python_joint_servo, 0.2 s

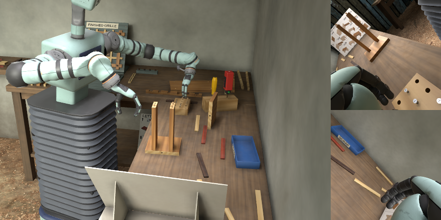R joints 65 95 -44 100 116 -73 31, 523 -390 323, 0 0 -100, 97 26 0, 45, tips 13 10 104, 18 68 106, 4 68 105. L joints 29 67 -19 84 134 -93 -45, 462 373 103, 0 -3 -100, -17 98 -3, 18, tips 13 -24 104, 18 -54 105, 4 -54 105. Torso joints 240. Base. Camera 1132 -1480 893, -36 84 -41, 92 40 2
right.servo_j([1.131, 1.654, -0.767, 1.742, 2.019, -1.273, 0.541])
right.gripper.move(0.045)
right.move_thumb(0.013, 0.010, 0.104)
right.move_index(0.018, 0.068, 0.106)
right.move_middle(0.004, 0.068, 0.105)
left.servo_j([0.512, 1.173, -0.333, 1.474, 2.344, -1.626, -0.789])
left.gripper.move(0.018)
left.move_thumb(0.013, -0.024, 0.104)
left.move_index(0.018, -0.054, 0.105)
left.move_middle(0.004, -0.054, 0.105)
torso.move(0.240)
base.move(0.000, 0.000, 0.000)

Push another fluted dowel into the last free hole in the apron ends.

right.gripper.move(0.044)
left.servo_j([0.502, 1.175, -0.325, 1.413, 2.360, -1.654, -0.841])
left.move_thumb(0.013, -0.023, 0.105)
